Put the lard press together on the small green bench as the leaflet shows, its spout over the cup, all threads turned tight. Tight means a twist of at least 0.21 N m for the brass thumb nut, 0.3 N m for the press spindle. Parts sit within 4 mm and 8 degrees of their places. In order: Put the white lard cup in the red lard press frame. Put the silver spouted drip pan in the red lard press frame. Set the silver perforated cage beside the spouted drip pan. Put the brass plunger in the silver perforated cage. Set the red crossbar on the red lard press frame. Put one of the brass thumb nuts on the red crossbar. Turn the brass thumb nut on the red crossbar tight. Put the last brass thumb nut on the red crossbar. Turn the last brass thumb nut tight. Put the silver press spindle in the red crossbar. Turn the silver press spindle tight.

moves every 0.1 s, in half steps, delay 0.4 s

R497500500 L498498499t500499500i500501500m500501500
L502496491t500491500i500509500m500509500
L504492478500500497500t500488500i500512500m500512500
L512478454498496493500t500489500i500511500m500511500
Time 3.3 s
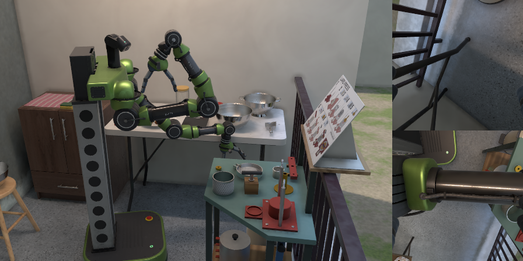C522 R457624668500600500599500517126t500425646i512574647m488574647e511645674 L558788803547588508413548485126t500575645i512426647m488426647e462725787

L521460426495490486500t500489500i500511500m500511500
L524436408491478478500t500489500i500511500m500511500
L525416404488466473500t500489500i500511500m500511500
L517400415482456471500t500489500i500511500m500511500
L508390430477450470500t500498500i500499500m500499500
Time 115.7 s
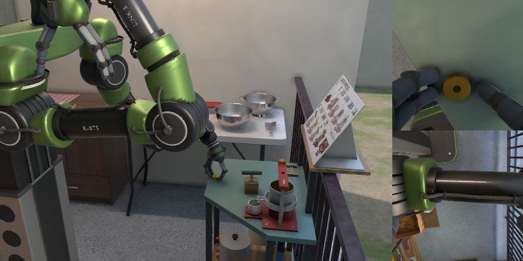C522 R440541439500600500598500481126t500425646i512574647m488574647e491563424 L521729654500600500577500436038t500528645i512473647m488473646e455653600

Lt500496500i500505500m500504500
Lt500496500i500505500m500504500
Lt500496500i500505500m500504500
Lt500501500i500501499m500505500
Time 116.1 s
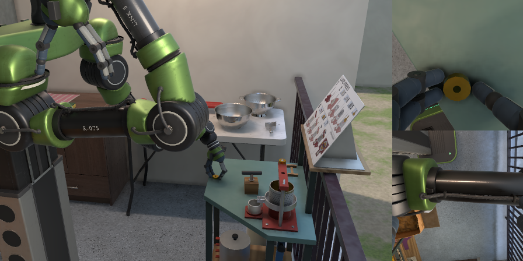C522 R440541439500600500598500481126t500425646i512574647m488574647e491563424 L521729654500600500577500436029t500523645i512478647m488477646e455653600

Lt500498500i500503499m500501500
Lt500493498i500506498m500504499
Lt500488496i500508498m500506498
Lt500491497i500506498m500505498
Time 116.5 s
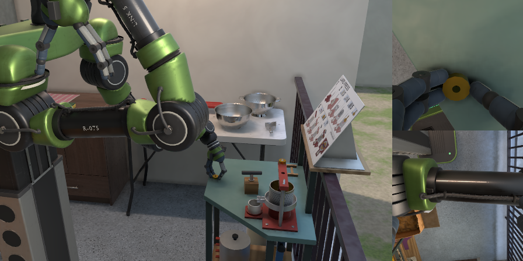C522 R440541439500600500598500481126t500425646i512574647m488574647e491563424 L521729654500600500577500436023t500522646i512481647m488481647e455653600

L498490499i500508498m500506498
L498478499m500507498
L505460486
L518444466t500491497
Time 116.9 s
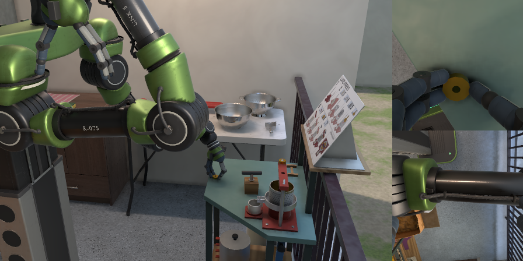C522 R440541439500600500598500481126t500425646i512574647m488574647e491563424 L521729654500600500577500436021t500520645i512482647m488481647e455653600

L533430440
L547422418m500508497
L557418402t500490497i500509497m500509497
L563418394t500489496i500510496
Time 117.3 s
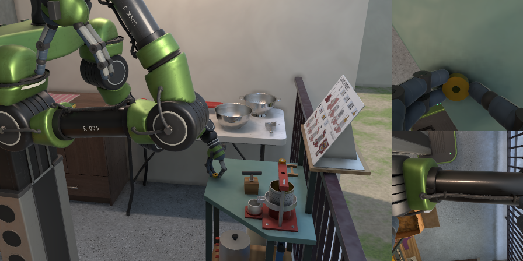C522 R440541439500600500598500481126t500425646i512574647m488574647e491563424 L522725653500600500577500436021t500520645i512482647m488481647e454654598

L565420391m500509497
L565422388499500502500i500510497
L565424388
L566424387
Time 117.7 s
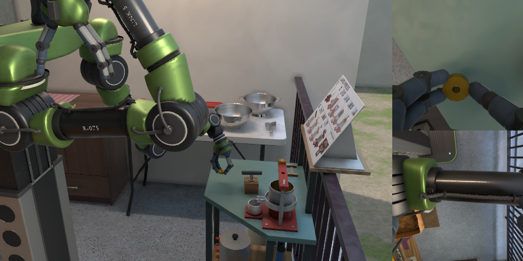C522 R440541439500600500598500481126t500425646i512574647m488574647e491563424 L531713639500600500577500436021t500520645i512483647m488481646e455657590

L566424387500500500500
L567426385
L567426385
L567428385500500500500
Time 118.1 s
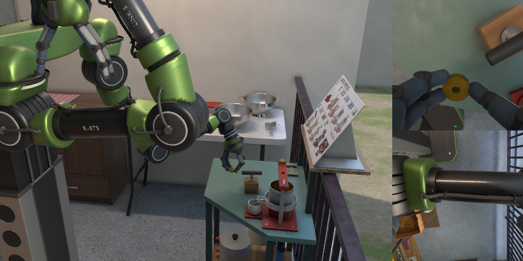C522 R440541439500600500598500481126t500425646i512574647m488574647e491563424 L541701622499600500577501436021t500520645i512483647m488481646e458658584

L567428385
L567430385
L567430385500502500500
L567432385
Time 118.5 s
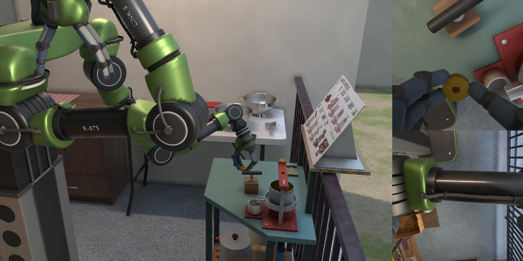C522 R440541439500600500598500481126t500425646i512574647m488574647e491563424 L552690604499600501577501436021t500520645i512483647m488481646e463656579

L568434384
L568434384500500500500
L568438384
L566444387
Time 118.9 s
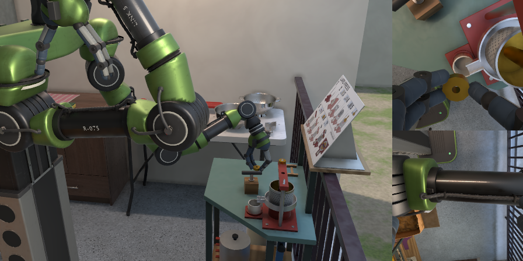C522 R440541439500600500598500481126t500425646i512574647m488574647e491563424 L563679587499600501577502436021t500520645i512483647m488481646e472653575

L556458399500500500500
L542474424
L527488451
hold
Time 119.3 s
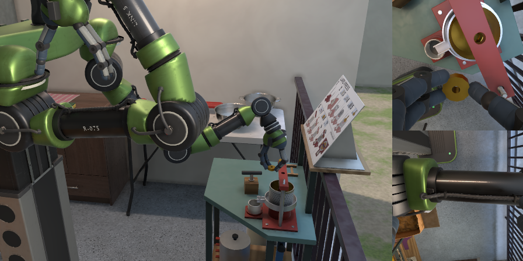C522 R440541439500600500598500481126t500425646i512574647m488574647e491563424 L574670568498600501577502436021t500520645i512483647m488481646e482646568

L503498490
hold
hold
hold
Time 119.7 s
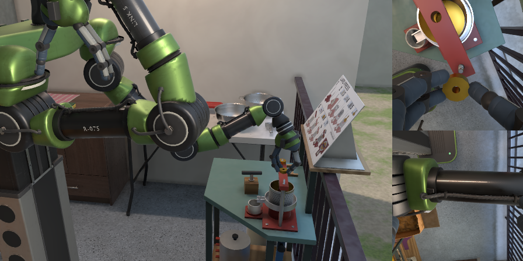C522 R440541438500600500598500481126t500425646i512574647m488574647e491563424 L580667558498600501577503436021t500520645i512483647m488481646e487642564

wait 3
L496498502
hold
hold
L501508506
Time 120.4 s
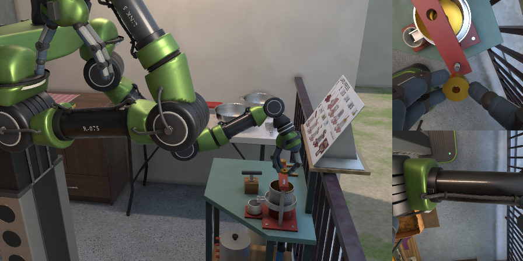C522 R440541439500600500598500481126t500425646i512574647m488574647e491563424 L580667558498600501577502436021t500520645i512483647m488481646e487642564

L503520510503500500500
L504530511
L502536507
L500532503t500490497m500510496
L499524502
L496514499
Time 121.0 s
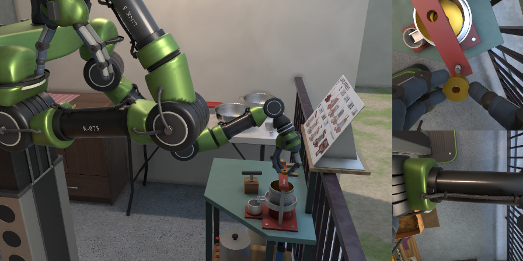C522 R439541439500600500598500481126t500425646i512574647m488574647e491563424 L581669559498600502577502436021t500520645i512483647m488481646e487643564

L497506498
L496502499
hold
L496502502
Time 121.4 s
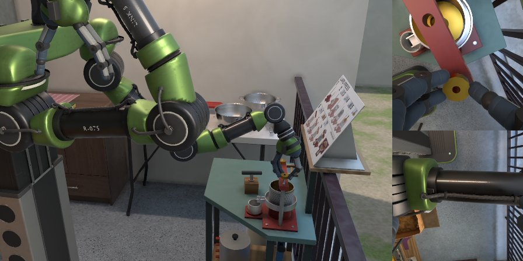C522 R440541439500600500598500481126t500425646i512574647m488574647e491563424 L581674560498600502577503436021t500520645i512483647m488482646e486644564

L498500503
L499502502
L500502500
L500506500
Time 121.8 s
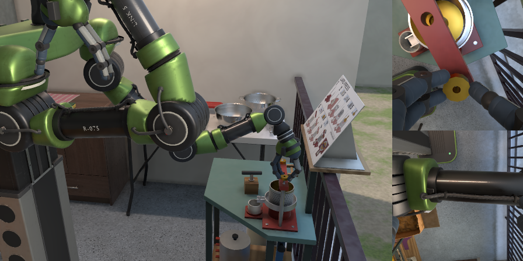C522 R440541439500600500598500481126t500425646i512574647m488574647e491563424 L581674560498600502577503436021t500520645i512483647m488482646e486644564

L497508500
L497512500
L497512500
L497510500
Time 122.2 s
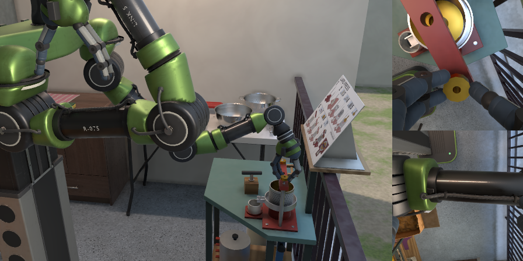C522 R439541439500600500598500481126t500425646i512574647m488574647e491563424 L581675560498600502577503436020t500520645i512483647m488482646e486644564

hold
hold
L499500502498500499500t500492498i500506498m500507498
Lt500497499i500502499m500502499
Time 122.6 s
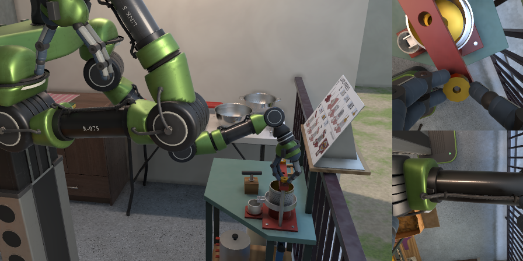C522 R440541439500600500598500481126t500425646i512574647m488574647e491563424 L581677560498600502577503436020t500520645i512484647m488482646e485644564

L499500502497500498500t500501500i500499500m500499500
L499500502497500498500t500502500i500498500m500498500
L496500502497500498500t500503500i500497500m500497500
L501498506497500498500t500503500i500497500m500497500
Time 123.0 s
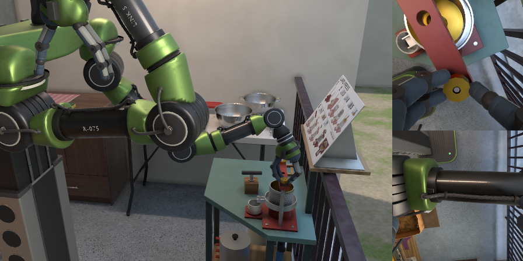C522 R439541438500600500598500481126t500425646i512574647m488574647e491563424 L581677560499600502577502436021t500520645i512483647m488481646e485644564

L517496528
L529494547i500496500
L504494541m500499500
L465496516
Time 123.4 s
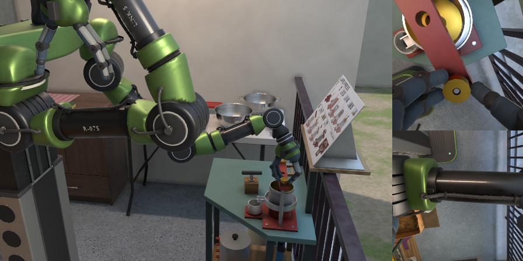C522 R440541439500600500598500481126t500425646i512574647m488574647e491563424 L581678560500600500577500436027t500523645i512480647m488478646e484645565

L436498469m500499500
L432498434
L464498418
L499500429t500491499
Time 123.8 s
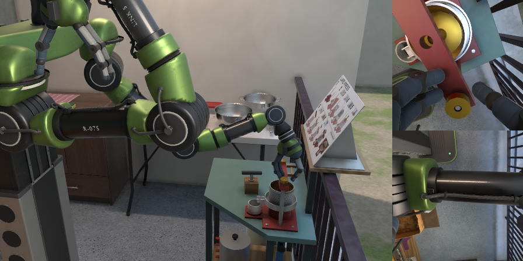C522 R440541439500600500598500481126t500425646i512574647m488574647e491563424 L583677565500600500577500436031t500525645i512477647m488477646e486643567

L547496475t500494499
L572498524t500498500
L563500566t500501500
L538500586t500501500
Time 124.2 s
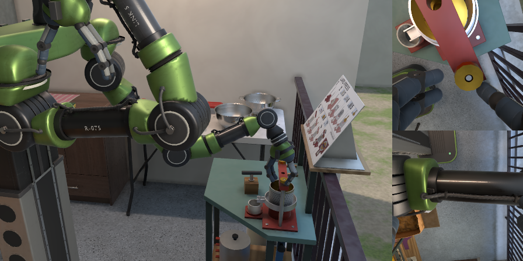C522 R439541439500600500598500481126t500425646i512574647m488574647e491562424 L576677556501600500577499436033t500526646i512476647m488476646e480648563

L492500567i500508498
L449500527i500502499m500507499
L423498472m500502500
L428496433
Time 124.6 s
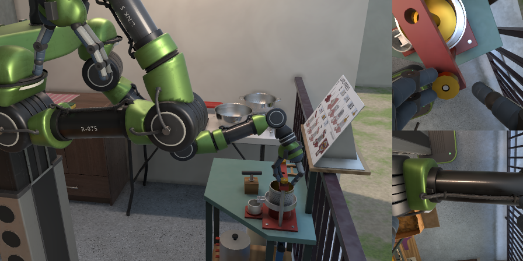C522 R439541438500600500598500481126t500425646i512574647m488574647e491563424 L585677561500600500577500436036t500525645i512474647m488470647e488641566

L463496419
L500500430t500491498
L548496476t500494499
L573500526t500498500
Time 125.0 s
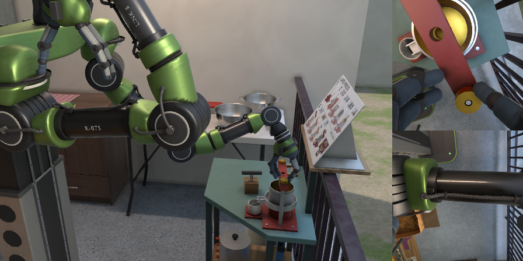C522 R440541439500600500598500481126t500425646i512574647m488574647e491562424 L579677562501600500577499436040t500533647i512476646m488476646e481647566

L565500567
L536500585t500501500i500508499
L490500566i500508499
L448500526i500502500m500508499
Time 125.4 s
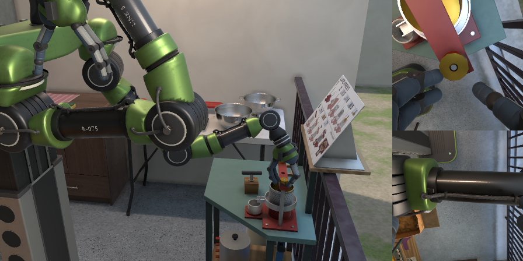C522 R439541438500600500598500481126t500425646i512574647m488574647e491563424 L581677555500600500577500436035t500524645i512469647m488476647e484645563

L425498473m500503499
L428494433m500501500
L463496419
L500500430t500491499m500499500
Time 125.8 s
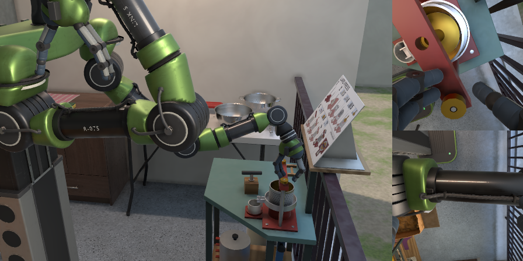C522 R440541439500600500598500481126t500425646i512574647m488574647e491563424 L583678565500600499577500436032t500525645i512477646m488475647e486643567

L547498478t500494499
L573500526t500498500
L565500567
L539500585t500501500i500507499
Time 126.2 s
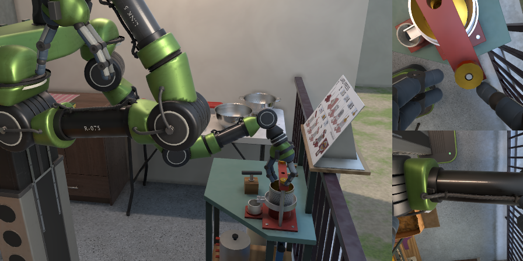C522 R439541439500600500598500481126t500425646i512574647m488574647e491562424 L576677555501600500577499436033t500526645i512477646m488476647e480649563

L490500566i500508498
L448500526i500502500m500508499
L423498472m500503500
L428494433m500501500
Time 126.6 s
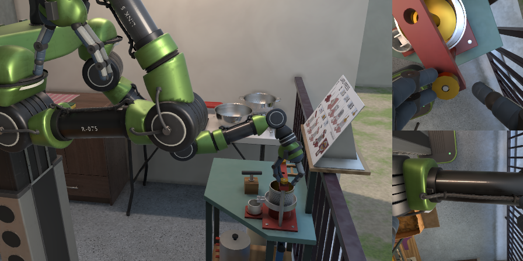C522 R439541438500600500598500481126t500425646i512574647m488574647e491563424 L585677561500600500577500436036t500525645i512474647m488470647e488641566

L463496419
L502500431t500491499
L549498479t500494499
L573500526t500498500
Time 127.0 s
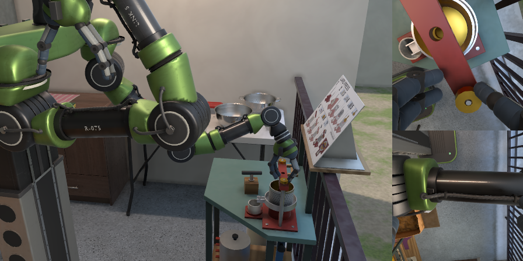C522 R440541439500600500598500481126t500425646i512574647m488574647e491562424 L578677562501600500577499436040t500533647i512476647m488477647e481647566

L563500566
L537500583t500501500
L490500566i500508498
L449500527i500503499m500507499
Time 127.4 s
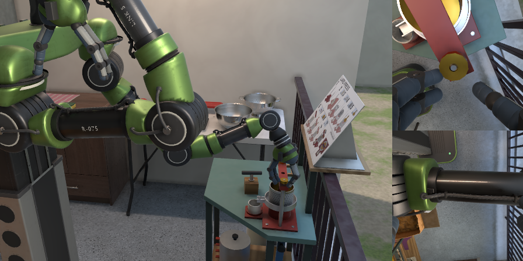C522 R439541438500600500598500481126t500425646i512574647m488574647e491563424 L581677555500600500577500436035t500524645i512469648m488477647e484645563

L425498473i500501500
L428494433i500499500m500501500
L463496419
L500500430t500491499
